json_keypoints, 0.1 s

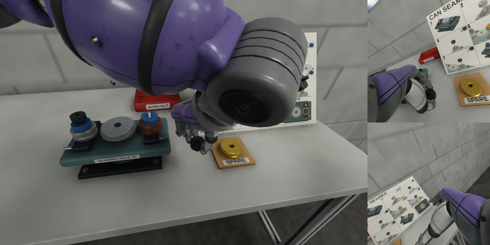R 495 -300 227, 33 76 -56, 91 -42 -4, 96, tips 15 -12 123, 21 106 124, 4 106 125, -13 107 122. L 458 69 106, 11 -1 -99, -67 -74 -6, 24, tips 16 -27 124, 24 -65 126, 7 -66 125, -10 -43 56. Base. Camera 204 25 343, 78 23 -59, 28 -96 0
{"right": {"points": [456.2, -391.4, 294.1, 442.6, -275.4, 229.9, 547.9, -323.8, 225.0], "thumb": [14.9, -12.0, 123.1], "index": [21.1, 105.6, 124.2], "middle": [3.9, 106.3, 125.3], "ring": [-12.5, 106.7, 121.6]}, "left": {"points": [444.8, 70.6, 224.8, 442.8, 52.8, 104.1, 472.5, 85.5, 106.9], "thumb": [15.8, -26.6, 123.8], "index": [23.8, -65.4, 125.5], "middle": [6.7, -66.3, 125.4], "ring": [-9.9, -43.4, 55.7]}, "base": [0.0, 0.0, 0.000]}

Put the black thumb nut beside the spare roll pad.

{"right": {"points": [456.2, -391.3, 294.3, 442.7, -275.3, 230.1, 548.0, -323.7, 225.2]}, "left": {"points": [444.9, 65.2, 204.0, 443.2, 54.1, 83.7, 466.5, 72.1, 85.3], "thumb": [17.6, -41.5, 119.5], "index": [22.3, -57.1, 122.5], "middle": [6.6, -59.1, 123.0], "ring": [-9.9, -43.5, 55.8]}}
